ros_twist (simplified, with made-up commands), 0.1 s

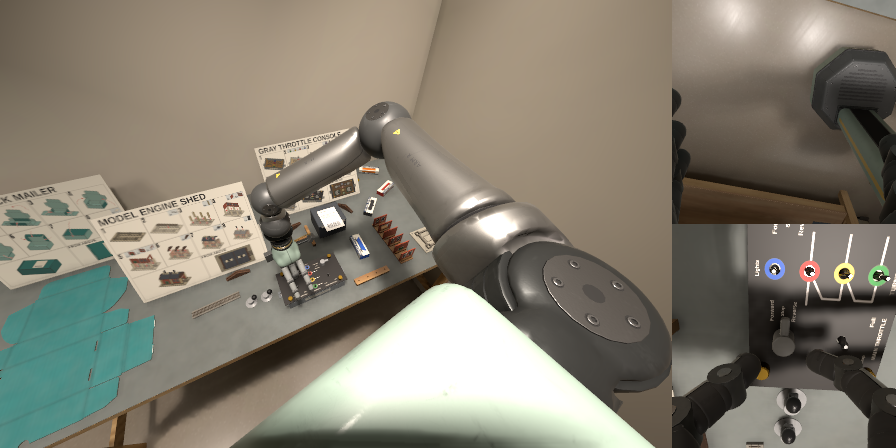R 510 -132 87, 0 -1 -100, -100 3 0, 30, tips 0 -25 145, 23 102 129, 0 23 147, -23 103 129. L 317 485 384, 0 0 -100, 0 -100 0, 126, tips 0 76 145, 23 -74 147, 0 -74 147, -23 -74 147. Base. Head -34 49. Camera 119 -42 739, 54 -37 -75, -57 -82 0

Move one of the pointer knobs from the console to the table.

right_twist: {linear: {x: 0.001, y: -0.007, z: -0.077}, angular: {x: 0.00, y: 0.00, z: 0.00}}
right_gripper: {position: 0.030}
right_thumb: {thumb_x: 0.000, thumb_y: 0.000, thumb_z: 0.000}
right_index: {index_x: 0.000, index_y: 0.000, index_z: 0.000}
right_middle: {middle_x: 0.000, middle_y: 0.000, middle_z: 0.000}
right_ring: {ring_x: 0.000, ring_y: 0.000, ring_z: 0.000}
left_twist: {linear: {x: 0.000, y: 0.000, z: 0.000}, angular: {x: 0.00, y: 0.00, z: 0.00}}
left_gripper: {position: 0.126}
left_thumb: {thumb_x: 0.000, thumb_y: 0.000, thumb_z: 0.000}
left_index: {index_x: 0.000, index_y: 0.000, index_z: 0.000}
left_middle: {middle_x: 0.000, middle_y: 0.000, middle_z: 0.000}
left_ring: {ring_x: 0.000, ring_y: 0.000, ring_z: 0.000}
cmd_vel: {linear: {x: 0.000, y: 0.000}, angular: {z: 0.00}}
head: {pan: 0.00, tilt: 0.00}
